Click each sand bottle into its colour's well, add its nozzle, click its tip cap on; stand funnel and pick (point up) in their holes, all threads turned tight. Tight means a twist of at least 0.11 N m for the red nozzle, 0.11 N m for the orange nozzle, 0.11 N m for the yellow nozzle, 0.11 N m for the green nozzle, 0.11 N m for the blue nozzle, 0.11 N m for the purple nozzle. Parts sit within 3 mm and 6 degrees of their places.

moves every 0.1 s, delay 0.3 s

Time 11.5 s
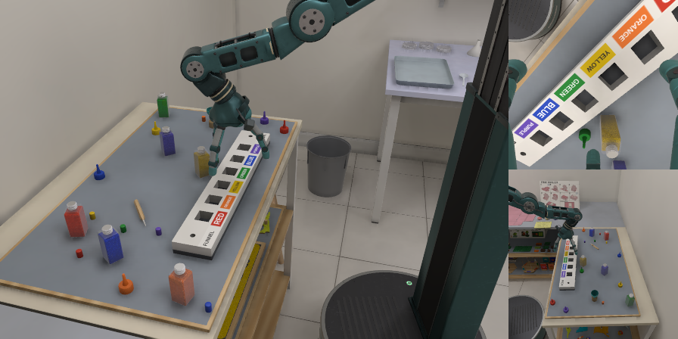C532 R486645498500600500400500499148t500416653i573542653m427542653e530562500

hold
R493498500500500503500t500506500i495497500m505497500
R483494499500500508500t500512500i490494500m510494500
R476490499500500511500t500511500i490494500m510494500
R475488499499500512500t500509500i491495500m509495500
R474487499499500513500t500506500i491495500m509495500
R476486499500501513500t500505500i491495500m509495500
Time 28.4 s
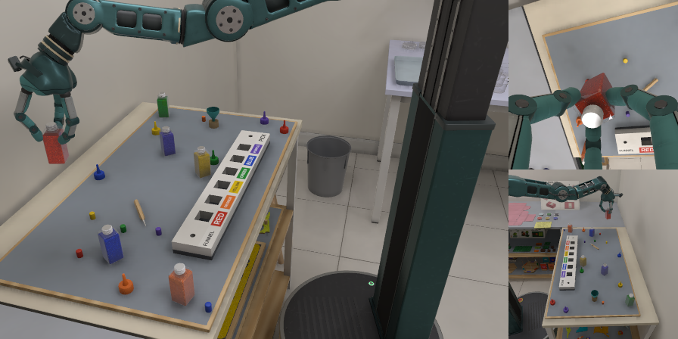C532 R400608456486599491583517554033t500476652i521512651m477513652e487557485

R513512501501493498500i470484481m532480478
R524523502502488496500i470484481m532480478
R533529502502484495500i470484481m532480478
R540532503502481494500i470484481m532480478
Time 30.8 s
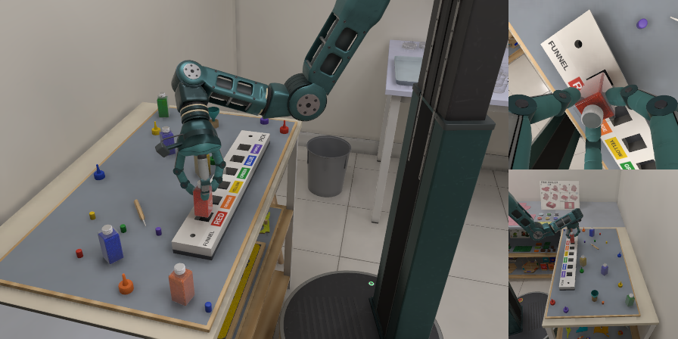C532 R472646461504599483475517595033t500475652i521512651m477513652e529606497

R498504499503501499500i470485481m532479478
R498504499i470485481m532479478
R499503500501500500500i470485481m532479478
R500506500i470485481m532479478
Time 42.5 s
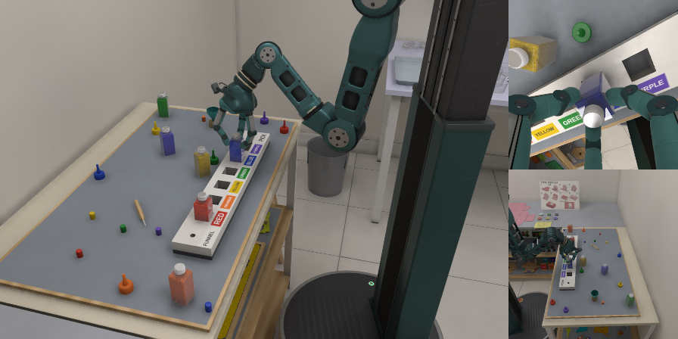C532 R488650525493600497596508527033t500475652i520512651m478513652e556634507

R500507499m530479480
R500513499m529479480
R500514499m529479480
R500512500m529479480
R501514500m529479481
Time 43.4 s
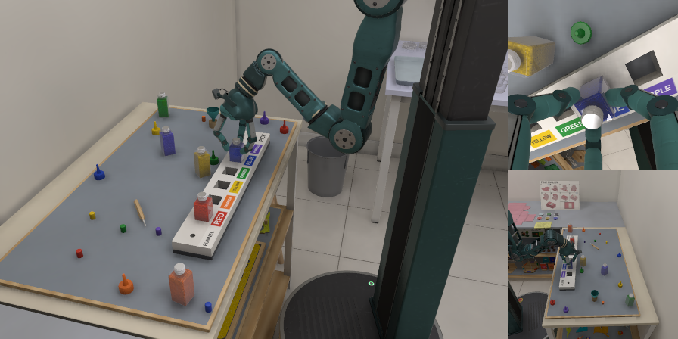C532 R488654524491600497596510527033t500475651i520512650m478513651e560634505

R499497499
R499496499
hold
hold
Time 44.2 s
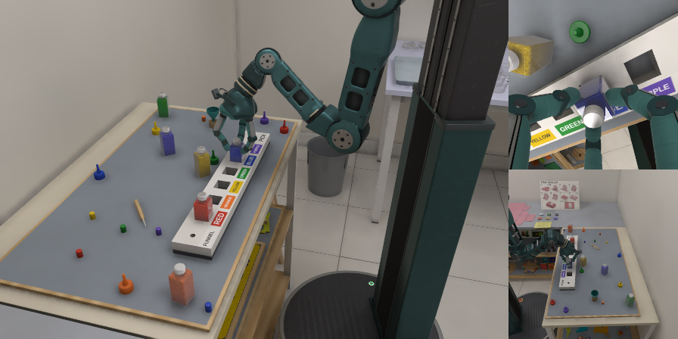C532 R488654525493600497596508527033t500475651i520512651m478513651e559634506

R496480499500501500500t500499500i501501500m499501500
R482476497499506502500t500499499i501501499m499500499
R466479494499512503500t500497499i501501499m500500499
R453489490500516504500t500493500i506504500m496502500
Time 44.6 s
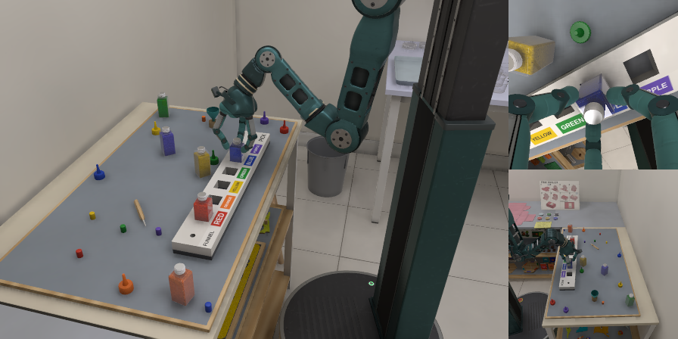C532 R488650525493600497596508526038t500473652i523513652m474515653e556633507

R448498487501516506500i507504501m495503501
R461506489501512506500t500495501
R479510493501507504500
R493508497500503502500i502501501
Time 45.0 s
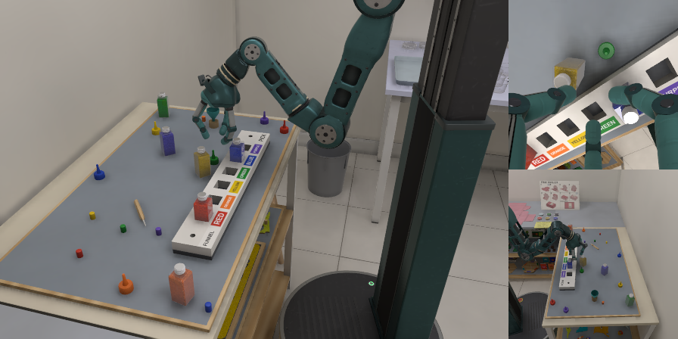C532 R471645521486599499599514507047t500468652i527515651m472516652e545631508

hold
hold
R500501501
Rt500499500
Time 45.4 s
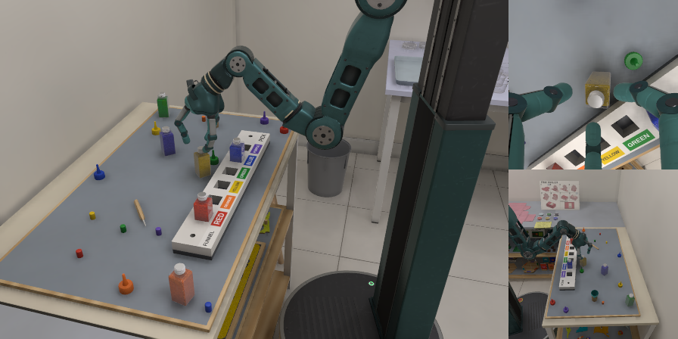C532 R465647519483599500599517501052t500465652i530517652m470517653e545631507

R500508500t500502500i497498499m503498499
R500521500500499500500t500509498i489494497m511494497
R500527501t500503499i496498499m504498499
R500520501t500499501i502501501m498501501
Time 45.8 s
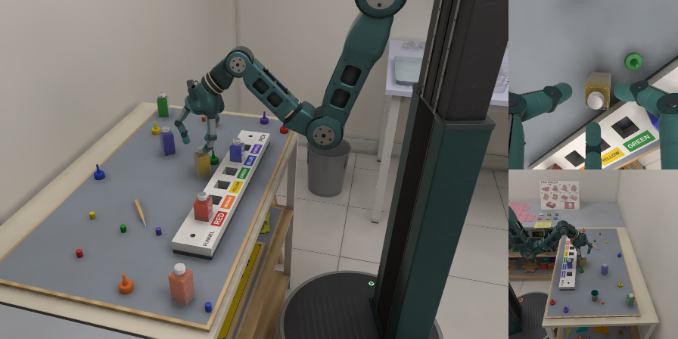C532 R465650519483599500599517501050t500466652i529517652m472516652e545631507

R500510500m494503502
R500504500
R500501500t500499500
hold
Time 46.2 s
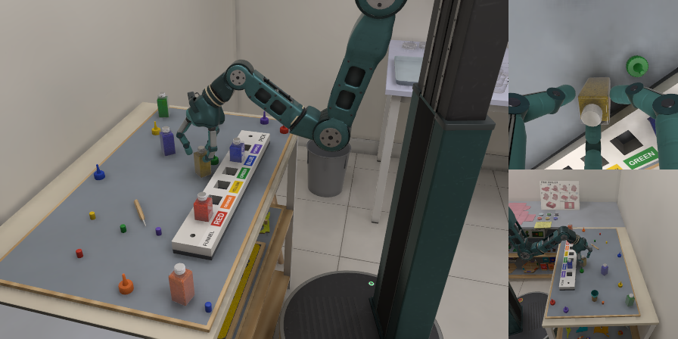C532 R465657519483599500599517502047t500468652i527516652m473516652e549632506

hold
R500500500t500505500i496498500m505497500
R500501500
Rt500505500i496498500m505497500
Rt500505500i496498500m505497500
Rt500501500i496498500m505497500
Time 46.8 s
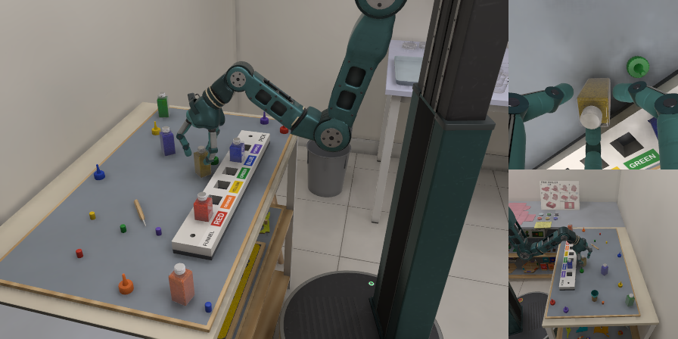C532 R465657519483599500598517502043t500470653i526515652m474515653e550632506

R500499500t500501500i499500500m501499500
R500491500t500511496i487493495m513492494
R500482499500499500500t500522490i476486486m525486485
R503472491500494500500t500528486i467481479m533481478
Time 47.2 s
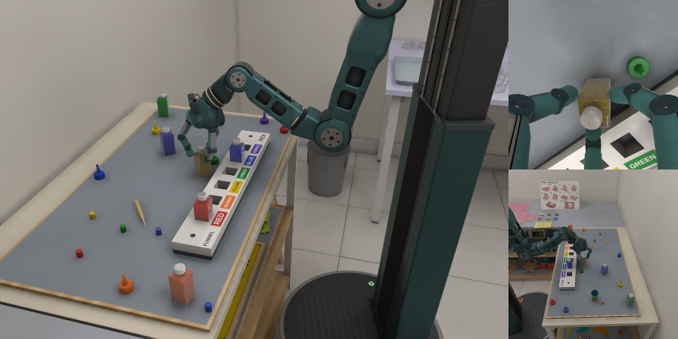C532 R465657519483599500599517502039t500472653i524514653m477513653e550632506

R508468482500487499500m531482479
R513476473499479498500t500525487i469482480
R516487467499474498500m530483480
R519495465499471499500
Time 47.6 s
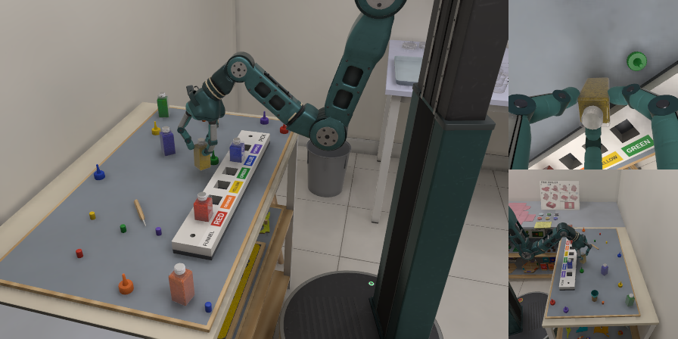C532 R466647516483599498598517510033t500475652i522513652m480512652e546632507

R520497466499470500500
R520498469500471501500
R519499472500473502500
R513505481499481501500
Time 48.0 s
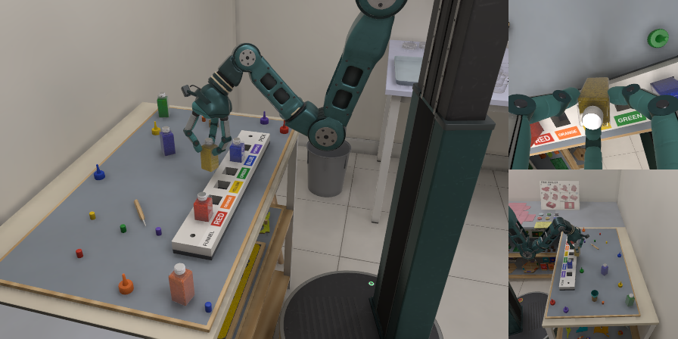C532 R474644502487599492587516547033t500475651i522513652m480512652e547632506

R506511490499490500500
R502509497
hold
hold
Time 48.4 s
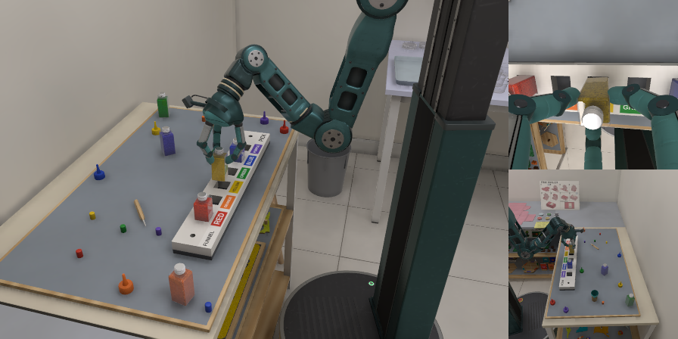C532 R479646494487599488570517569033t500475651i522513652m480512652e550633504

hold
R499500499502504499500
R499501498504506498500
R500502498503505499500
R500503499
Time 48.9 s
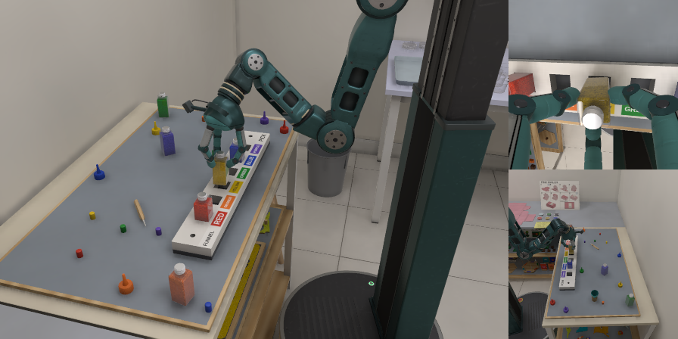C532 R479647493488599488570517569033t500475651i523513652m480512652e551633504

R501507500
R501509500
R500507500
hold
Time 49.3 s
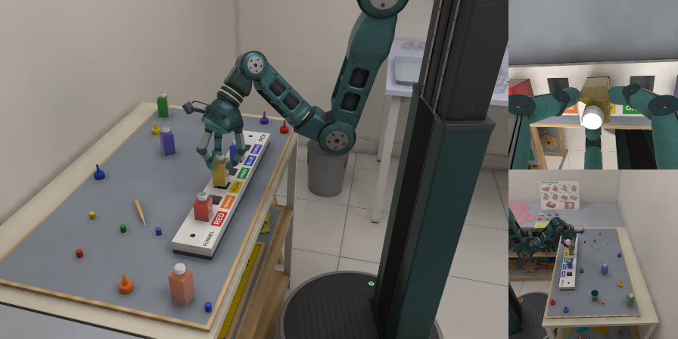C532 R479648493488599492574514565033t500475651i523513652m480512652e552633503

Ri469481479m530484481
hold
R500501501
R500507501
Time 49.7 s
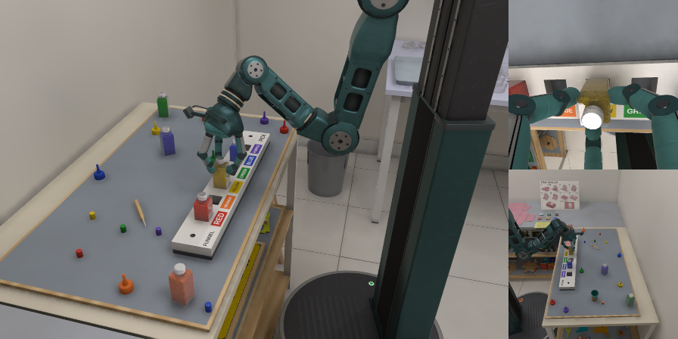C532 R479650493489599492574513565033t500475651i523513652m480512652e553633503

R500513500
R500514500
R500513500
R500513500
R500516500501500499500t500525488i469481480m529484482
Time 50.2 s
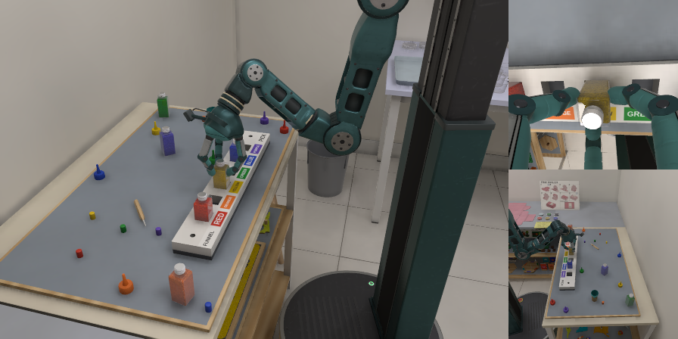C532 R480654493489599492574513565033t500475651i523513652m480512652e555634503

R499515501i469482481m530483481
R498514501
R498505501
R498496501
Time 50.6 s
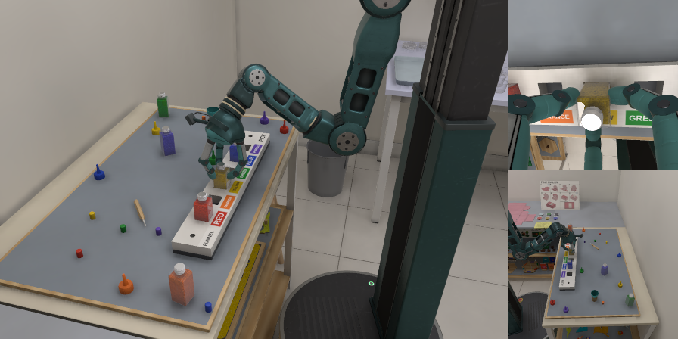C532 R480655493487599493574515566033t500475651i522513651m480511651e556634503

R498495501
hold
R499496501
hold
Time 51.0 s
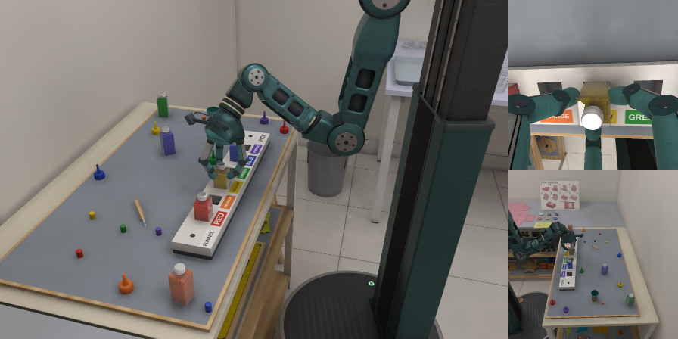C532 R480654493489599493574513566033t500475651i523513652m480512651e555634503

Rt500519491i476486486m524486486
R499497501t500507498i491495497m509495497
R498496501t500499500i501500500m499500500
R498488501t500499500
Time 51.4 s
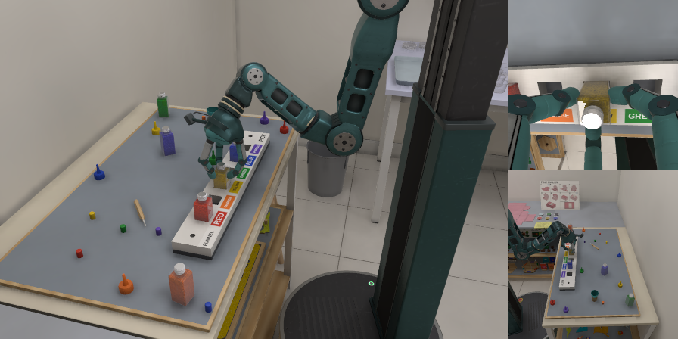C532 R480654493489599493574513566033t500475651i523513652m480512652e555634503

R496478501t500499499i501501499m499501499
R489469507501499499500t500499499i501501499m499500499
R479467514502498498500t500495500i504503500m496503499
R465479525503496497500t500493501i505503501m493504500
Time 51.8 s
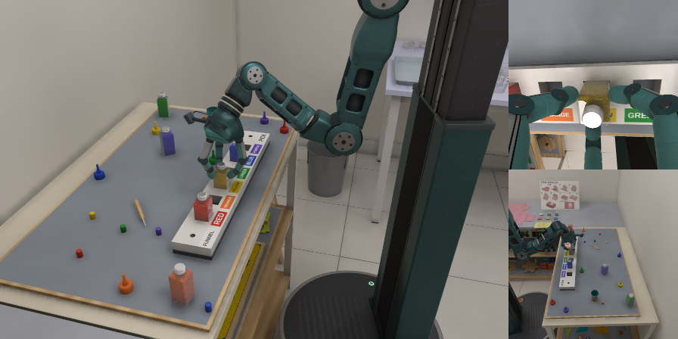C532 R479650493489599493574513566039t500473652i525514652m476514653e552633503

R456494534504494497500
R453503541505494497500
R455505545504494497500t500498500i502501500
R458504547503493497500
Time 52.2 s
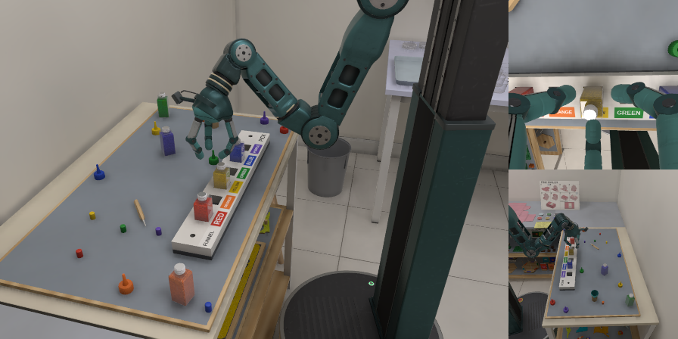C532 R469641500492600496572509569048t500467652i528516652m472516652e533627508

R461503549503493498500
R465502552502493498500
R469501553501493498500
R475500553500493499500
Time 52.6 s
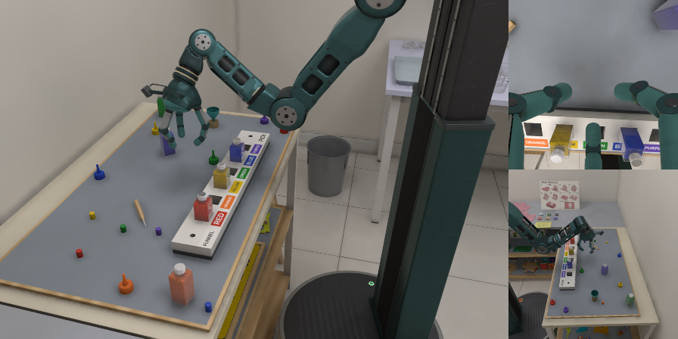C532 R451643519497600500565502576053t500465652i530518652m470517652e517617517

R481501549499493500500
R489507534
R495512516500498500500
R500511504
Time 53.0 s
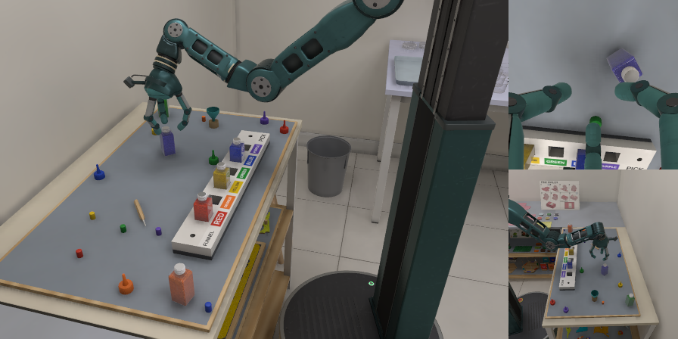C532 R439643541500600501557499582054t500465652i531518652m470517652e506602530

hold
hold
hold
R500514499t500502500i498499500m501499500
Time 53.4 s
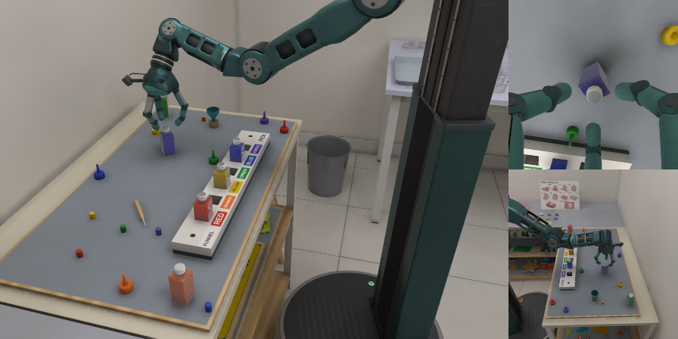C532 R437647548500600500555500584054t500465652i531518652m470517652e505599533

R500527499500499500500t500506499i492495498m507496498
R500526499t500501500i498499500m501499500
R500515499t500507498i491495497m509495497
R500506499t500498501i503502501m497501501
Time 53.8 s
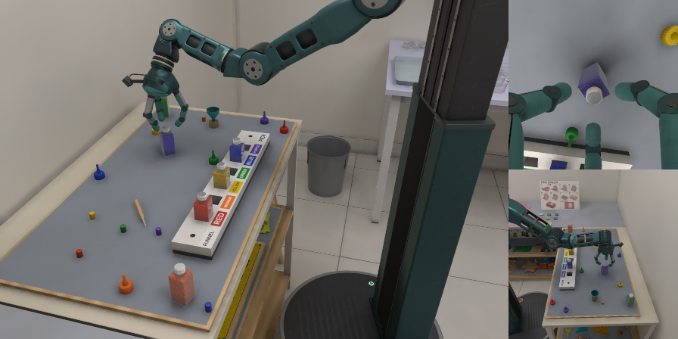C532 R437650547500600500555500584052t500466652i530517652m470517652e505600533

hold
R500500500m495503502
hold
Rt500503500i498499500m502499500
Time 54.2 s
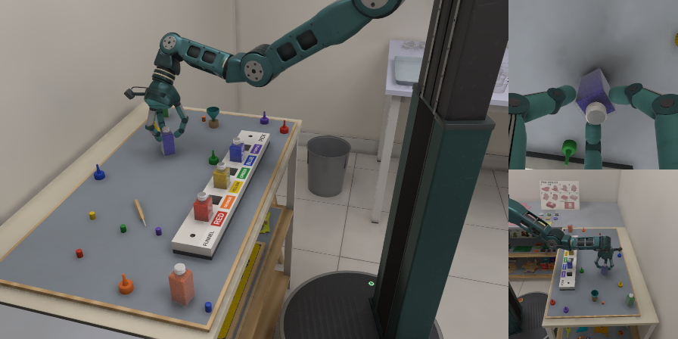C532 R437656547500600500554500584043t500469652i525515651m475515651e505601532

R500500500t500505500i496498500m504498500
R500501500t500506500
Rt500505500i496498500m504498500
Rt500503500i496498500m504498500
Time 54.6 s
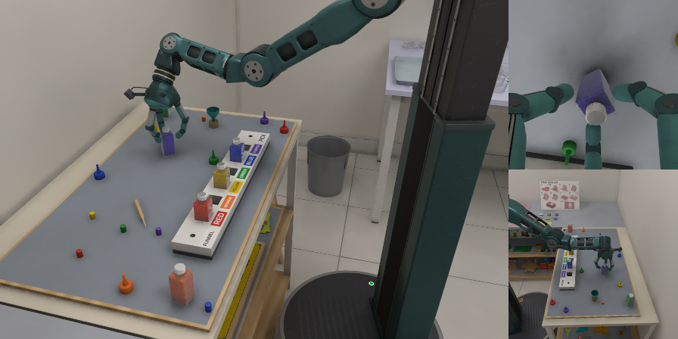C532 R437656547500600500554500584046t500469653i527516652m473516652e505601532

Rt500499500i496498500m504498500
R500498500t500502500i499500500m501500500
R500491500t500512495i488493494m513493494
R502484500500501500500t500523490i476486486m524486486
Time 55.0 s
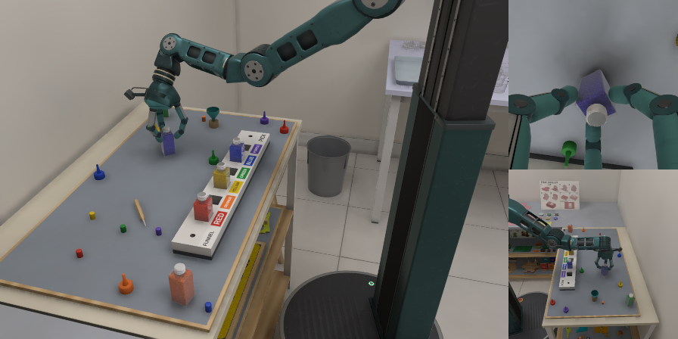C532 R437657547500600500554500584039t500472653i524514653m476514653e505601532

R512480503501505500500t500528486i468481479m532481479
R524481507501511499500i470482481
R535486508501515499500
R542491506501517499500i471483482
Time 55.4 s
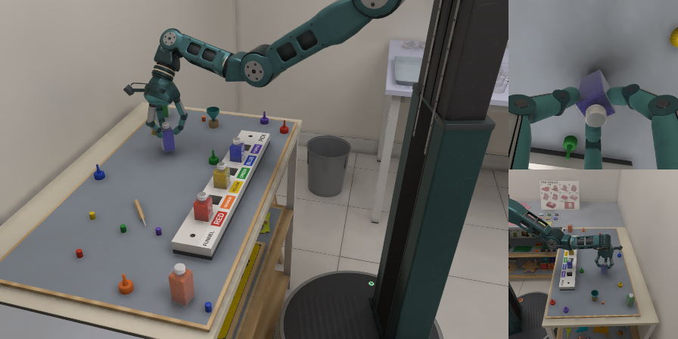C532 R438651547500600501556499583033t500475652i521512651m478513651e507602532

R546494501501518499500
R547493498501518499500
R548492494501518499500
R549492492500519500500
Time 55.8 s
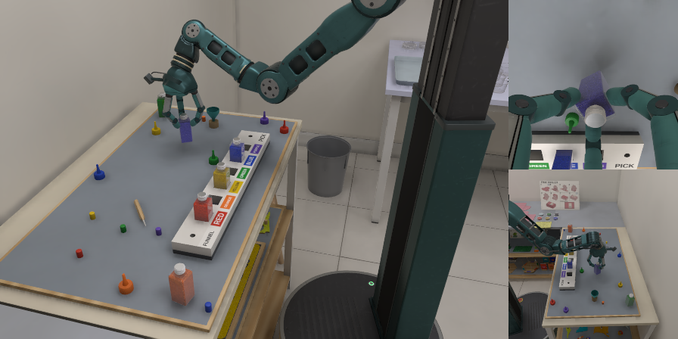C532 R455647550501600502574498567033t500476652i521512651m478513651e519615530

R550491488499518500500
R550491486499518500500
R549493483499518501500
R544497483499516501500
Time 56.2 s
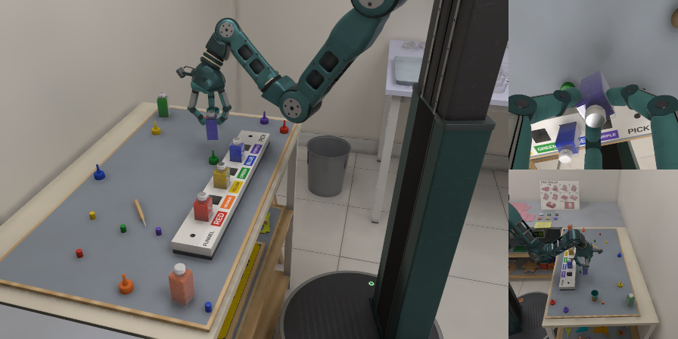C532 R478643546501600501590499544033t500476652i521512651m478513651e534625524

R528506488500510500500
R511514495500504500500
R501512499
R499505501
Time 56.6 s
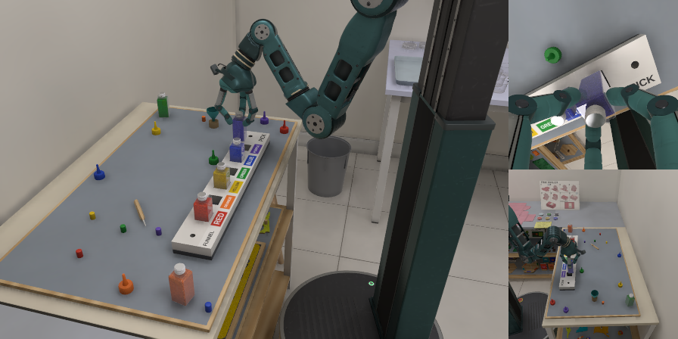C532 R492643540500600500597500526033t500476652i521512651m478513651e547631516

hold
hold
R500501501500498500500
R500502501499497501500
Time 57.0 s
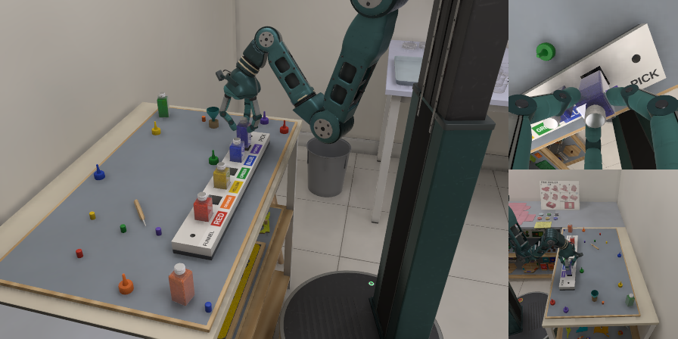C532 R492646540500600500597500526033t500475652i521512651m478513651e550632514

R499503501
R500503501
R500506500
R501509500i472484482m530481480
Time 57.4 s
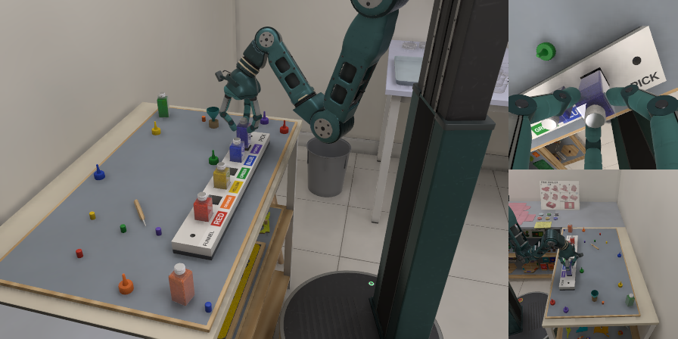C532 R492647540499600499596501528033t500475652i521512651m477513651e550632515

R500507499m530481480
Rm530481480
R500500500m530481480
Rm530481480
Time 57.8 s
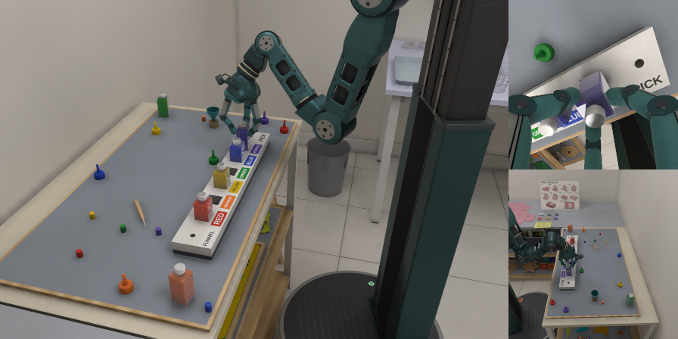C532 R492650540499600499596501528033t500475652i521512651m477513651e552632513

R500501500m530481480
R500507500m530481480
R500513500m530481480
R500515501m530480480
R501513501m530480480
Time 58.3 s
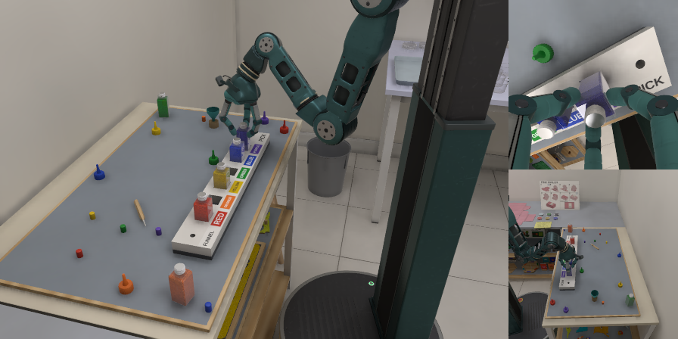C532 R492651540499600499596501528033t500475652i521512651m477513651e552632513

R501514500i472484483m530480481
R500517500i471483482
R500517501
R500515501
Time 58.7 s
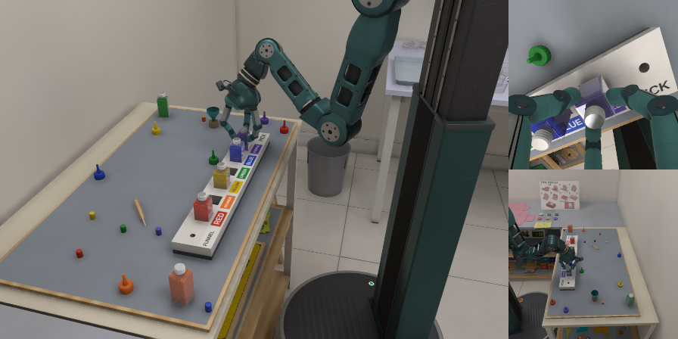C532 R492654540497600500596503528033t500475652i520512650m478513651e554633512

R500506500
R500498500
R499497500
R500497500
